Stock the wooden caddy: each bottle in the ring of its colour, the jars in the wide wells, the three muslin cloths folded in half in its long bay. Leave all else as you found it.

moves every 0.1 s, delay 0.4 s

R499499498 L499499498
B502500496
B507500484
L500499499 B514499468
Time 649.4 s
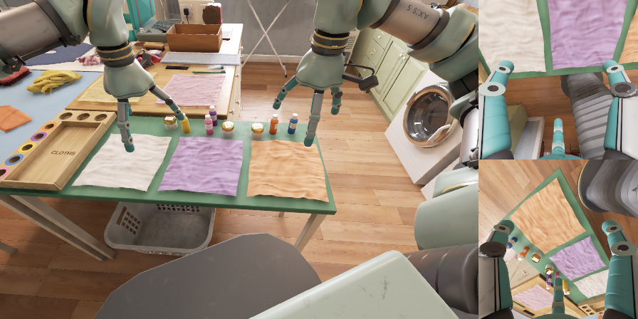C549 R542573346500600500407500464142t500418647i571541647m429541647e605537323 L446578346500600500593500536142t500582647i571459647m429459647e407529288 E479548

B521498453
B527497441
B531497433
B532497429
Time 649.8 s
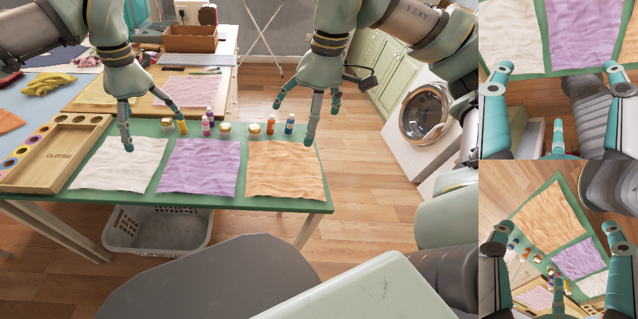C549 R542573346500600500407500464142t500418647i571541647m429541647e604537325 L446578347500600500593500536142t500582647i571459647m429459647e406529287 E479548

B532497429
R501497496 B530496432
B527497440
B521498451
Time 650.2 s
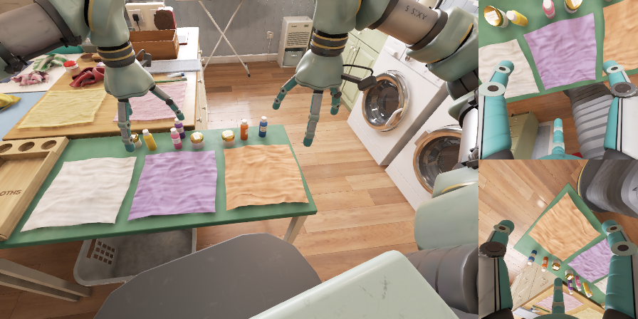C549 R542573346500600500407500464142t500418647i571541647m429541647e602537324 L446578347500600500593500536142t500582647i571459647m429459647e406529284 E479548

B515499465
B509499481
hold
hold
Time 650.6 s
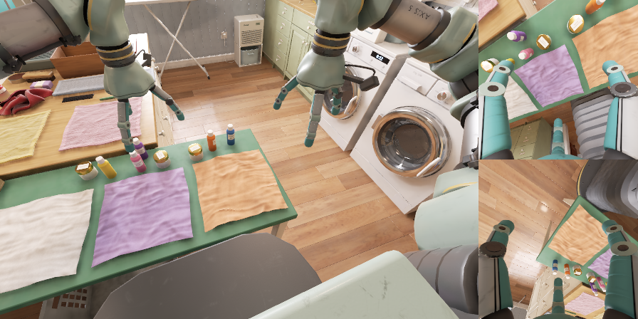C549 R543573346500600500407500464142t500418647i571541647m429541647e603537323 L446578346500600500593500536142t500582647i571459647m429459647e406529284 E479548

hold
hold
hold
R495502503t500504500i497498500m503498500 L497502500t500496500i496502500m504502500
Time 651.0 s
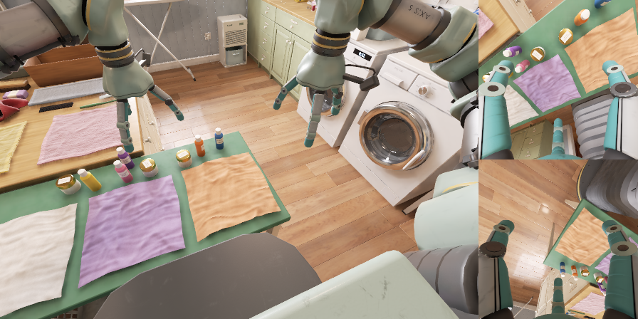C549 R542573345500600500407500464142t500418647i571541647m429541647e605537323 L446578346500600500593500536142t500582647i571459647m429459647e407528287 E479548

R489505506t500512500i490494500m510494500 L493504499500499500500t500488500i489506500m511506500
R480509511i490494500m510494500 L487508498500498500500t500488500i490506500m510506500
R473513516t500510499i491495499m509495499 L483512498500497500500t500490500i491506500m509506500
R468517520t500507499i491495499m509495499 L480514499500497500500t500494500i491506500m509506500
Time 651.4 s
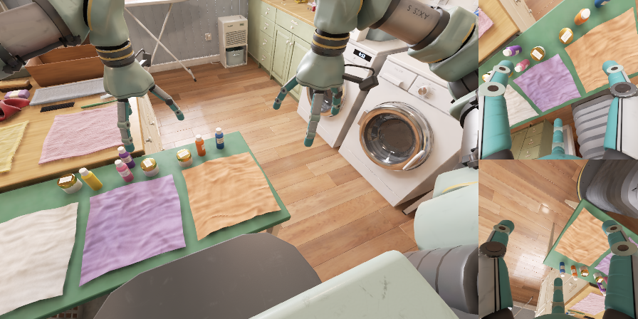C549 R542573346500600500407500464142t500418647i571541647m429541647e605537323 L446578346500600500593500536142t500582647i571459647m429459647e407529288 E479548

R466519522t500505500i490495500m510495500 L479516499500497500500t500495500i490506500m510506500
R465519523t500505500i489494500m511494500 L479516500500497500500t500495500i490505500m510505500
R465519522t500506500i489494500m511494500 L479516499501497500500t500494500i490505500m510505500
R465518522t500508500i490494500m510494500 L480516499501497500500t500493500i490505500m510505500
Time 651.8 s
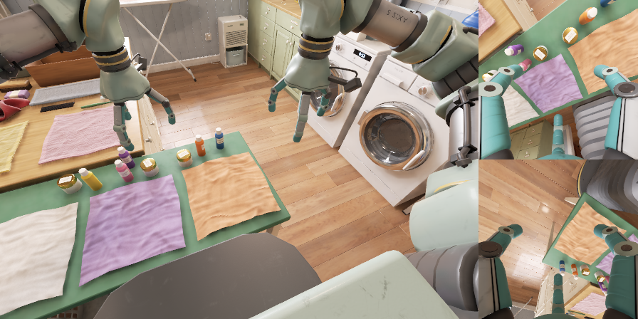C549 R536576350500600500407500464120t500432646i559534647m441534647e600538327 L442581347500600500592500538120t500568647i559466647m441466647e405530287 E479548

R466518522t500508500i490494500m510494500 L480516499500497500500t500492500i490506500m510506500
R466518522t500509500i490494500m510494500 L479515499500497500500t500491500i490506500m510506500
R466519522t500509500i490494500m510494500 L479515499500497500500t500491500i490506500m510506500
R466519523t500509500i491495500m509495500 L479516499500497500500t500491500i490506500m510506500
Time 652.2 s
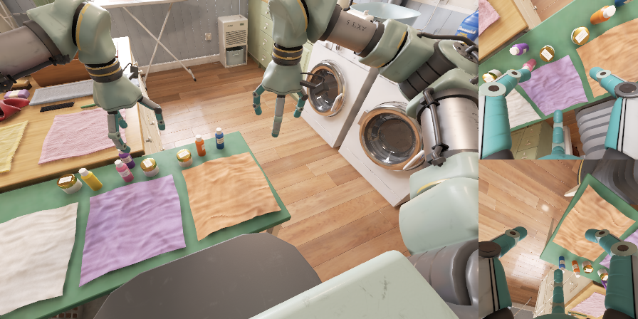C549 R526583357500600499407500464096t500439646i546527646m454527646e590541332 L436586347500600500591500541097t500561647i547473647m453473647e401534286 E479548

R466519523t500511500i496497500m504497500 L479516499500497500500t500491500i495503500m505503500
R465519522t500512500i497498500m503498500 L480516500500497500500t500488500i496502500m504502500
R465518522501499500500t500508500i499500500m501500500 L480516500500497500500t500488500
R466519522t500505499i489494497m511494497 L479516499500497500500t500494498i490506497m510506497
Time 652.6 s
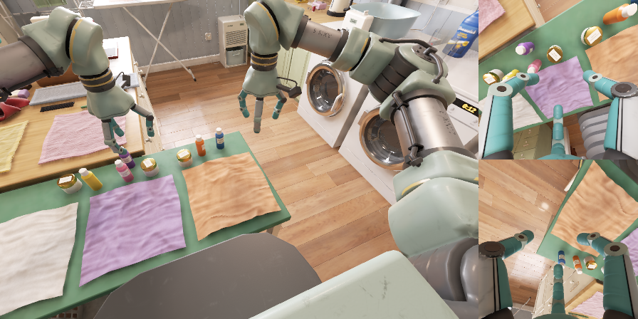C549 R515589365500600499407500464071t500450646i535520647m465520647e580544337 L429592347500600500590500544072t500551647i535480647m465480647e398537284 E479548

R466518522t500503500i499499500m501499500 L479515499501497500500t500497500i499501500m501501500
R466518522t500506499i494496498m506496498 L480515499501497500500t500498500
R466518522t500514497i488493496m512493496 L480515499500497500500
R469518520t500501501i503502501m497502501 L481514499500497500500t500499500
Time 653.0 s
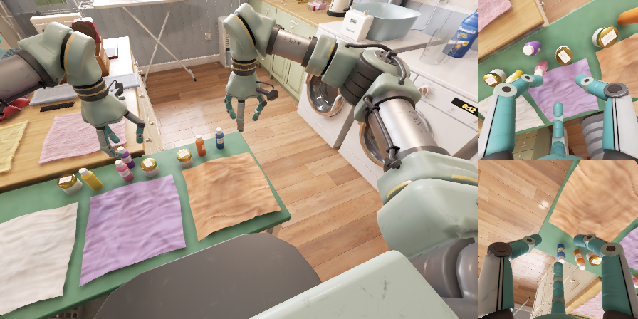C549 R504595372500600499407500464057t500462646i531518647m469518647e567547340 L423597347500600499588500547055t500537647i530482647m470482647e395540282 E479548

R473516518 L483513500i501499500m499499500
R479512514t500493502 L487510499500498500500
R485507510 L491507499
R491504505
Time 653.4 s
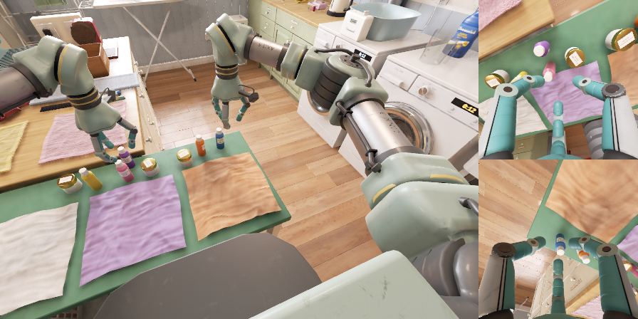C549 R493602380500600500407500463035t500472645i521512644m479512644e554550341 L417603347500600500587500550052t500535647i529483647m471483647e393544281 E479548

hold
hold
hold
hold
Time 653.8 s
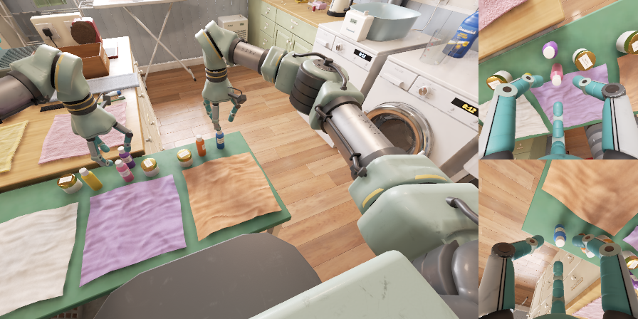C549 R487606385500600500407500463052t500465647i529517647m471517647e543551340 L413606347500600500586500552053t500535647i530483647m470483647e392546280 E479548

hold
R501498498
R501497497 L501498498
L502497497
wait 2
R501498498
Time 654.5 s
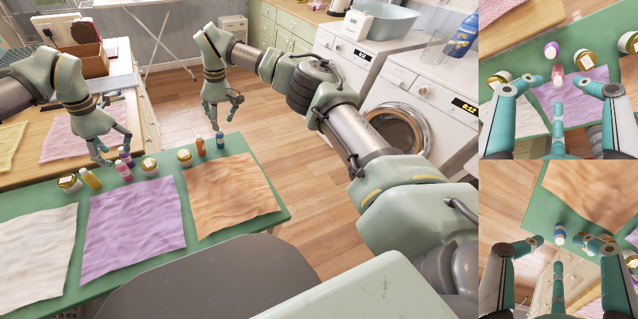C549 R486606385500600500407500463053t500465647i530517647m470517647e541552340 L412606348500600500585500552053t500535647i530483647m470483647e392546280 E479548

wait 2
R500502498 L500502499
R500506498 L500506498
R499512498 L499512497
R498517499 L499517497500499501500
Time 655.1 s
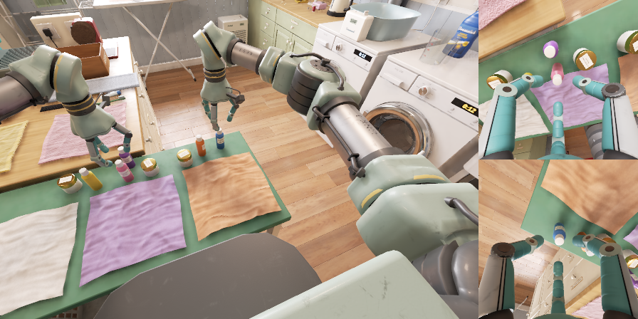C549 R486606385500600500407500463053t500465647i530517647m470517647e541552340 L412606347500600500585500552053t500535647i530483647m470483647e391546279 E479548

R498520499 L499521497
R498522499 L500523497
R499523498 L500522498501500500500
R500522498 L500522498
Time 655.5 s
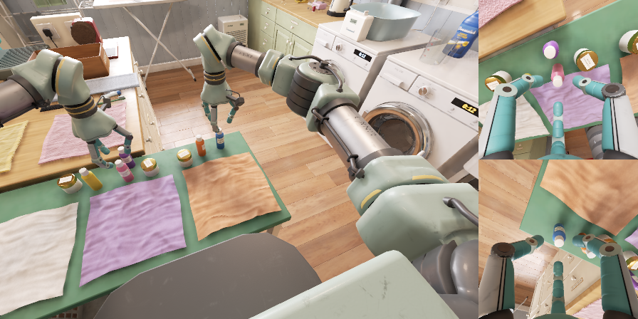C549 R485608385500600500407500463053t500465647i530517647m470517647e541553340 L412608347500600500585500552053t500535647i530483647m470483647e391547279 E479548

R500521498 L500520498e503518503
R501518498 L501518498e503518501
R501514499 L501514498
R501510499 L501510499
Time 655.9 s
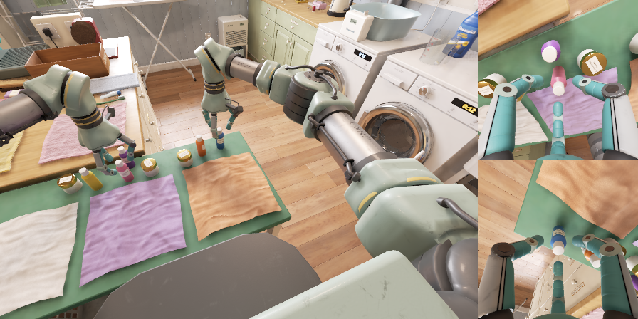C549 R485616385500600500407500463053t500465647i530517647m470517647e540557340 L412616347500600500585500553053t500535647i530483647m470483647e391551279 E479548

hold
L501502499
hold
R501499498
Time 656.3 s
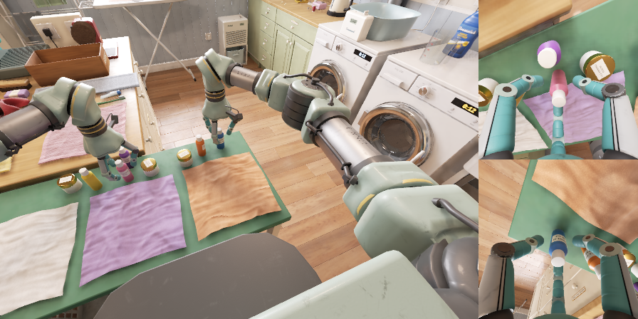C549 R485622385500600500407500463053t500465647i530517647m470517647e540561340 L412622346500600500585500553053t500535647i530483647m470483647e391556279 E479548

hold
hold
Rt500504500i496498500m504498500 Lt500496500i496503500m504503500
Rt500505500 Lt500495500i495503500m505503500
Rt500505500i496497500m504497500 Lt500495500
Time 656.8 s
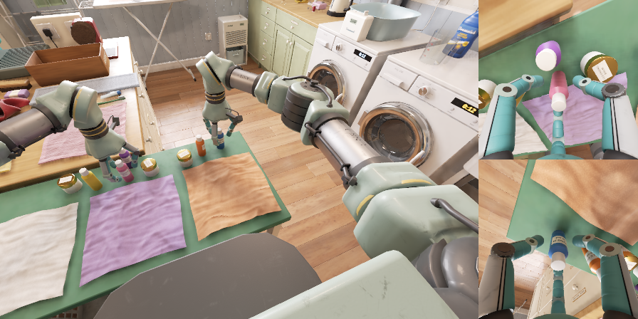C549 R485623385500600500407500463053t500465647i530517647m470517647e539562339 L412623347500600500585500553053t500535647i530483647m470483647e391558279 E479548

Rt500505500i496497500m504497500 Lt500495500i495503500m505503500
Rt500505500i496497500m504497500 Lt500495500i495503500m505503500
Rt500505500i496498500m504498500 Lt500495500i495503500m505503500
Rt500505500i496498500m505498500 Lt500495500i495503500m505503500
Rt500505500i496498500m504498500 Lt500495500i495503500m505503500
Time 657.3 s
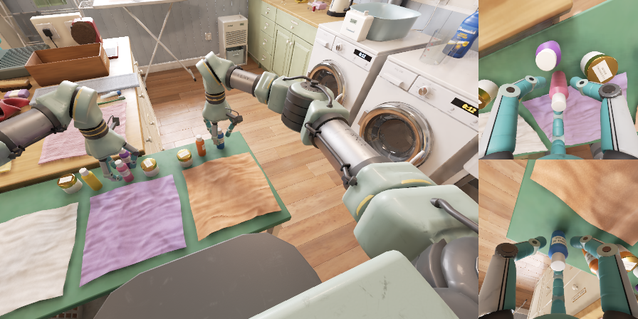C549 R485623385500600500407500463043t500470647i526515647m474515647e539562339 L412623346500600500585500553043t500530647i525485647m475485647e391558279 E479548

Rt500505500i496498500m504498500 Lt500495500i495503500m505503500
Rt500505500i496498500m504497500 Lt500499500i499501500m505503500
Rt500500499i500499500m504497500 Lt500497499i495503498m504502498
Rt500503499i497498499m503498499 Lt500492496i489507494m510506494
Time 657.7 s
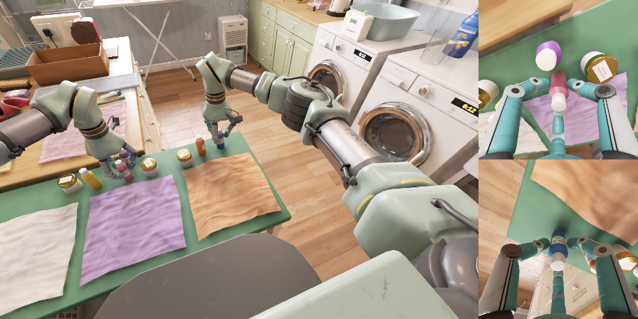C549 R485623385500600500407500463032t500477647i521512647m479512647e539562339 L412623346500600500585500553030t500524647i520489647m480489647e391558279 E479548

Rt500508496i490494495m509495495 Lt500489495i486508493m512507493
Rt500511496i487492494m511494494
Li488507494
hold
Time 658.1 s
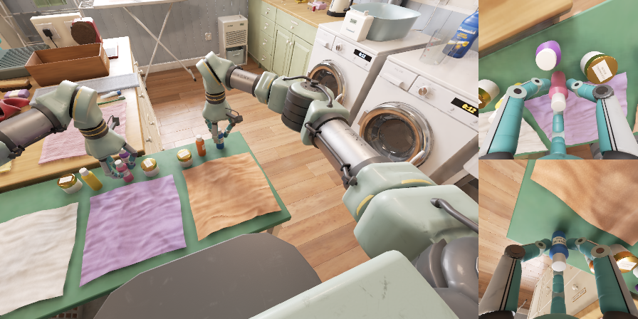C549 R485623385500600500407500463027t500479647i520512647m482510647e539562340 L412623347500600500585500553026t500522647i519489647m483490647e391558279 E479548

hold
R501492499 L500491499
R501484499 L500482499
R501471499 L501467499
R501462497 L503457497
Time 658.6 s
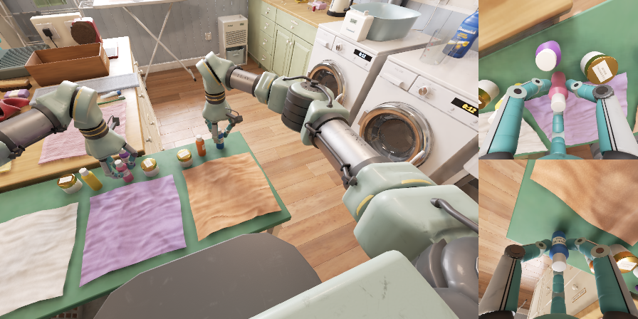C549 R485623385500600500407500463025t500480646i519511647m483510646e539562339 L412623346500600500585500553025t500521646i518490647m483490646e391558279 E479548

R504459493 L508456492500501500500
R507462488 L515462487499502500500
R512471480 L525474479499503500500t500490496i486509493m512508494
R517480473 L534484473499504500500t500488495i485510492m514509493
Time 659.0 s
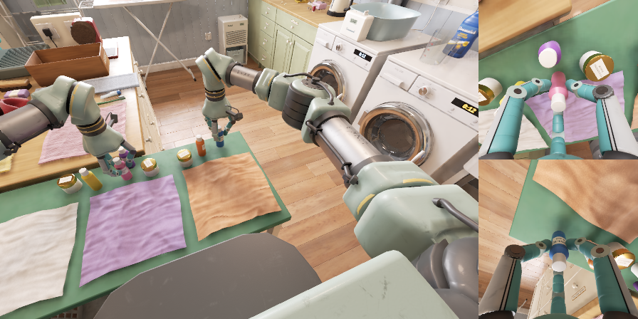C549 R485620385500600500407500463025t500480646i519511647m483510646e540560340 L412619346500600500585500553025t500521646i518490647m483490646e391555279 E479548

R522488467e534503502 L540491468500504500500t500487494i483510490m515509491
R525492462 L543494465500504500500i483510491
R526495460 L543495464500505500500
R526496459t500510496i487492494m511493495 L543496464500505500500m515509492
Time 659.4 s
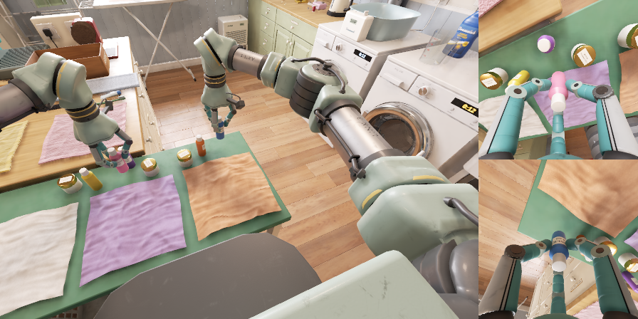C549 R486608383500600500407500463025t500480646i519511647m483510646e544553341 L416607344500600500586500551024t500521646i518490647m483490646e389547278 E479548

R526496459t500511495i485491492m512492493 L543496464500505500500
R526497458t500510496i487492494m511493495 L543497465499505499500e507507507
R526496458t500511495i485491492m512492493 L544497465499505499500
R526496459t500509496i488493494m510494495 L543497465500505499500
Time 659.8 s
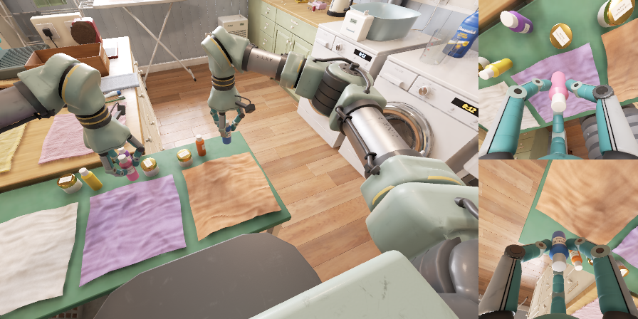C549 R493605372500600501407500463025t500480646i519511647m483510646e557554341 L428605334500600500588500547024t500521646i517490646m484491646e387547276 E479548

R525496462t500510496i487492494m511494495 L540496467500504500500
R522497466t500509496i488493494m510494495 L535496470500504500500
R517497473 L528497476
R512497480 L520498482
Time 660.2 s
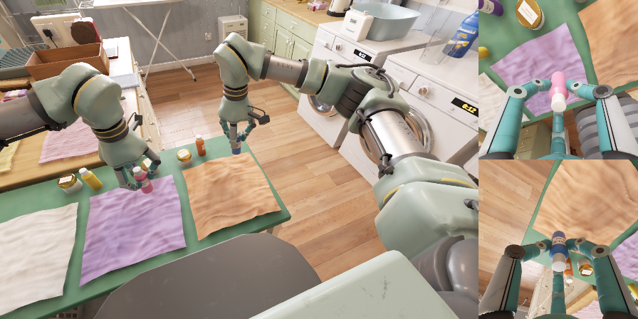C549 R501604359500600501407500463025t500480646i519511646m483510646e569556340 L442604323500600500591500542024t500521646i517490646m484491646e389548277 E479548

R507498488 L512498489
hold
hold
hold
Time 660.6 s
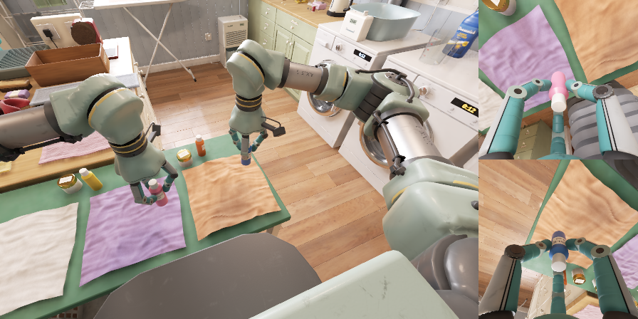C549 R508604349500600501407500463025t500480646i519511646m483510646e577557338 L454604314500600500593500538024t500521646i517490646m484491646e392549281 E479548

L500499499500501500500
hold
hold
hold
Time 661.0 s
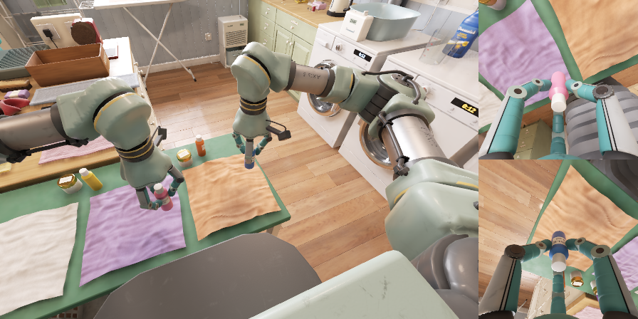C549 R510604346500600500407500463025t500480646i519511646m483510646e579557337 L457603311500600500593500537024t500521646i517490646m484491646e393549282 E479548

B500503500
Li484511491 B499508500
L498499498 B498515500
B498522500
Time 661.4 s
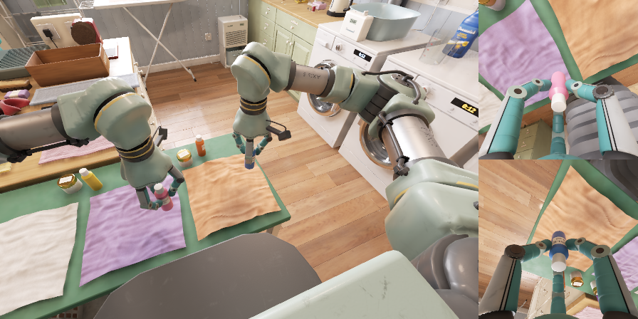C549 R510604346500600500407500463025t500480646i519511646m483510646e579557337 L457604311500600500593500537024t500521646i517490646m484491646e394549282 E479548

B498528500
Ri489492494 B497533500
B497538500
B496544500
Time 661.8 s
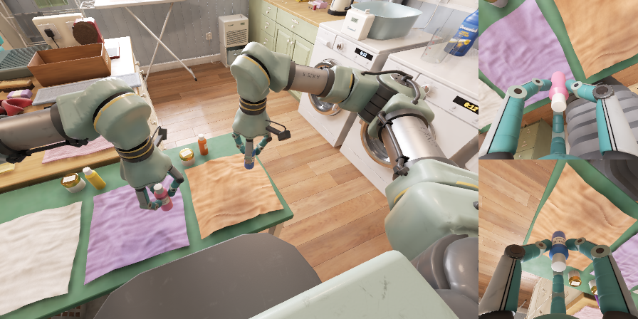C549 R510604345500600500407500463025t500480646i519511646m483510646e579557337 L456604311499600500593501537024t500521646i517490646m484491646e393549282 E479548

B496549500
B495553500
B495557500
R499498498 B495562500
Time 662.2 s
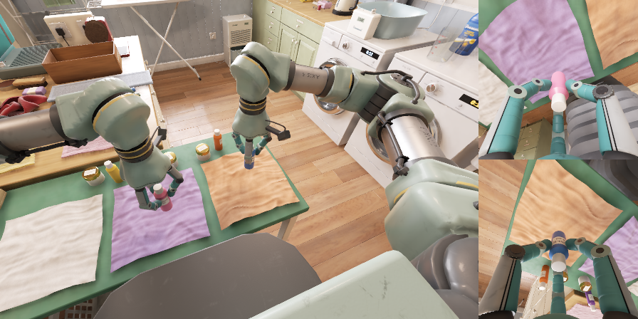C549 R510604346500600500407500463025t500480646i519511646m483510646e580557338 L456604311500600500593500537024t500521646i517490646m484491646e395549282 E479548

B495565500
B494568500
B494570500
B494572500
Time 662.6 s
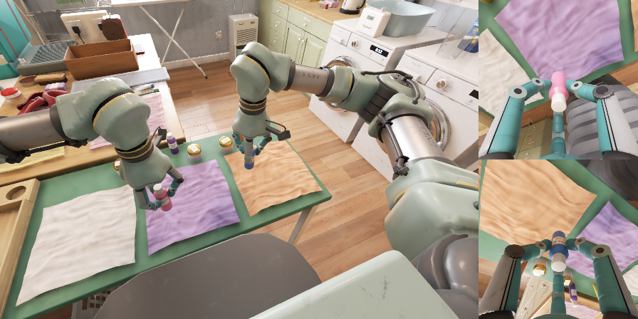C549 R510604346500600500407500463025t500480646i519511646m483510646e581557338 L456604311500600500593500537024t500521646i517490646m484491646e396549283 E479548

Lm514510492 B493573500
B493575500
B494575500
B494575500
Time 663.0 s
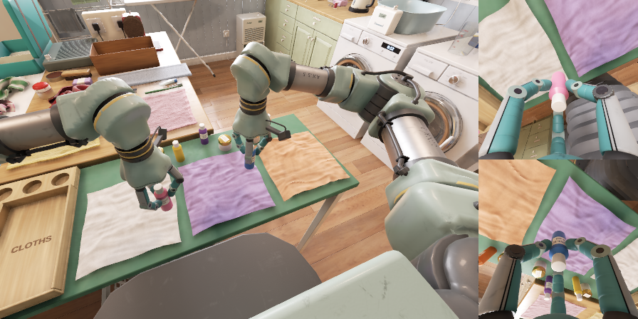C549 R510604346500600500407500463025t500480646i519511646m483510646e582557339 L456604311500600500593500537024t500521646i517490646m484491646e397549283 E479548

B493574500
B494573500
B494570500
B494568500
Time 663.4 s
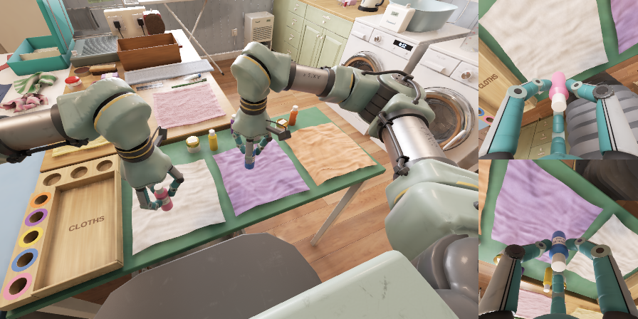C549 R510604346500600500407500463025t500480646i519511646m483510646e583557339 L457604311500600500593500537024t500521646i517490646m483491646e397549284 E479548

B494566500
B495563499
B495559499
B495555500
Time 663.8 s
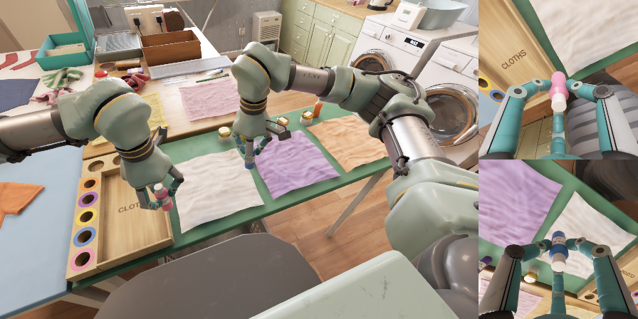C549 R511604346500600500407500463025t500480646i519511646m483510646e583557339 L457604311500600500593500537024t500521646i517490646m483491646e397549284 E479548

B495550501
B496545500
B497540500
B497535500
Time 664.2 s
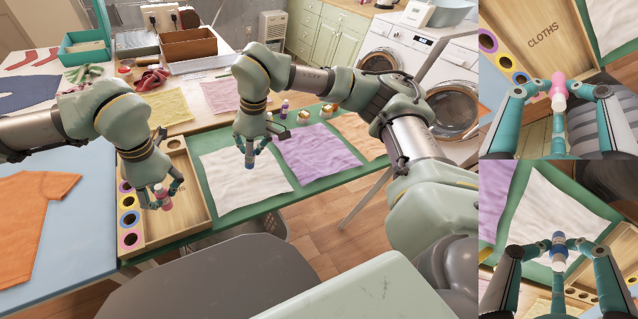C549 R511604346500600500407500463025t500480646i519511646m483510646e582557339 L457604311500600500593500537024t500521646i517490646m483491646e397549283 E479548

B498529500
B498523500
B498517500
B499511500
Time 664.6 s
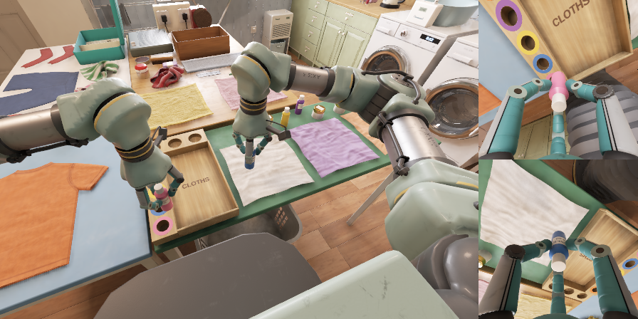C549 R511603346500600500407500463025t500480646i519511646m483510646e581557338 L457604311500600500593500537024t500521646i517490646m483491646e396549283 E479548

hold
hold
hold
hold
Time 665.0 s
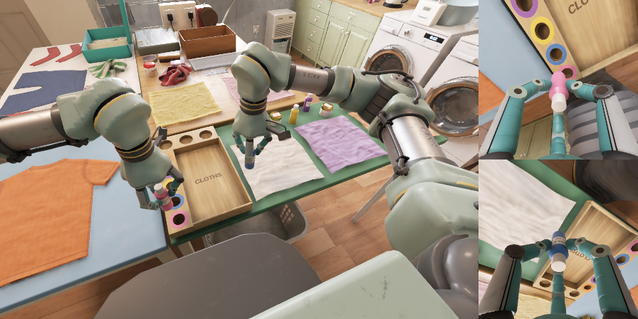C549 R511604346500600500407500463025t500480646i519511646m483510646e580557338 L457604311500600500593500537024t500521646i517490646m483491646e395549282 E479548

hold
hold
hold
Lt500486494i485512491m514509493
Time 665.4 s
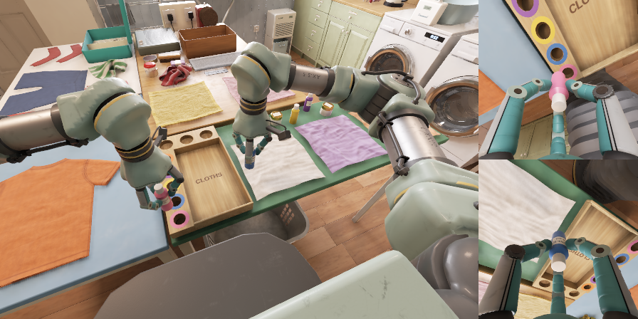C549 R510604346500600500407500463025t500480646i519511646m483510646e579557337 L457604311500600500593500537024t500521646i517490646m483491646e393549282 E479548

hold
hold
E507501
E529505
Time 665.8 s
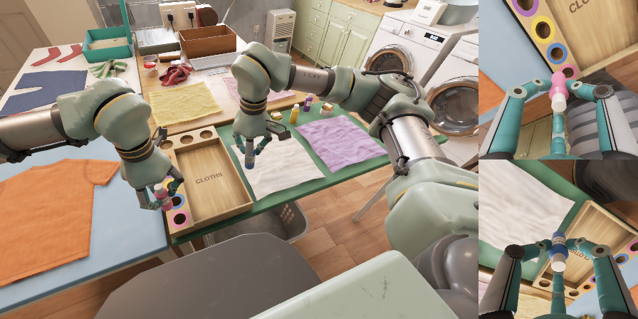C549 R510604346500600500407500463025t500480646i519511646m483510646e579557337 L457604311500600500593500537024t500521646i517490646m483491646e394549282 E479548

E557509
E576512
E575512
E552508
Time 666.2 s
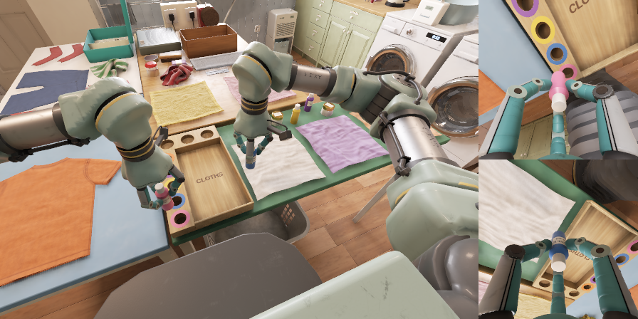C549 R512604346500600500407500465025t500480646i519511646m483510646e581557336 L458604312500600500594500535024t500521646i518491646m484491646e394549283 E480548

hold
hold
hold
hold
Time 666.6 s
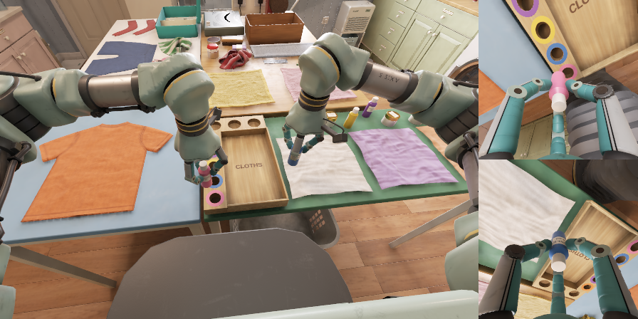C552 R545603339500600500400500493025t500480646i519511646m483510646e608556310 L484603322500600500600500507024t500521646i518491646m484491646e415548313 E497551

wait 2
L501501497
L502504495
L505509491501500499500
L506512489
L508515488501500498500
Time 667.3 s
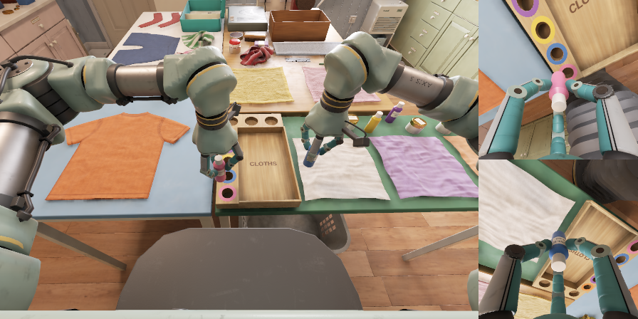C552 R552602336500600500400500499025t500480646i519511646m483510646e613556304 L490602323500600500600500501024t500521646i518491646m484491646e420548318 E500552

L508515487
L507516489
L505515492501500499500
L502512495
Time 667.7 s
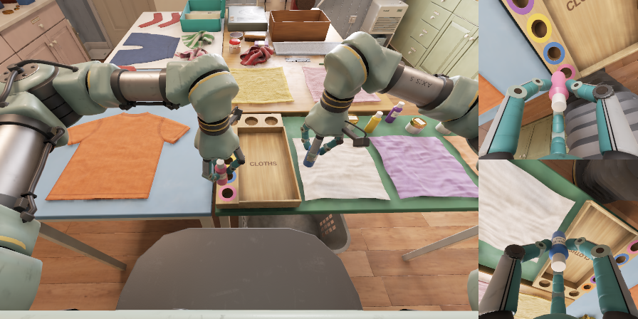C552 R552602336500600500400500499025t500480646i519511646m483510646e613556304 L491605321500600500600500501024t500521646i518491646m484491646e421550319 E500552

L500509497
Rt501510496i488492494m509495496 Li484510491m513510493
hold
hold
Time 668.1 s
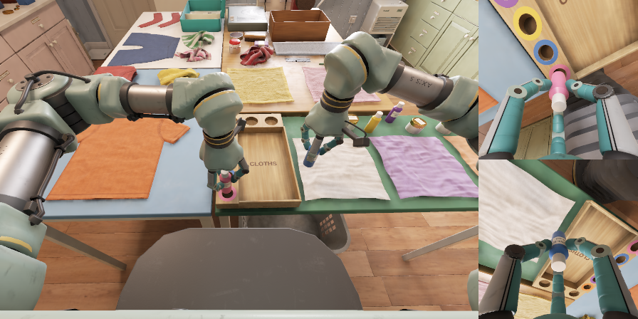C552 R552602336500600500400500499025t500480646i519511646m483510646e613556304 L494610318501600501600499501024t500521646i518491646m484491646e423554319 E500552

hold
hold
hold
L499499499
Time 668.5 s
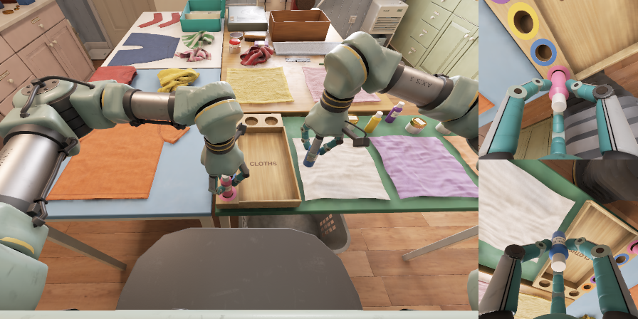C552 R552602336500600500400500499025t500480646i519511646m483510646e613556304 L494613318502600502600498501024t500521646i517490646m483491646e423556319 E500552

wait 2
L499500499
L499501499
L499502499
L499503499
L499504499i485512492m514509493
L499505499
L499504499
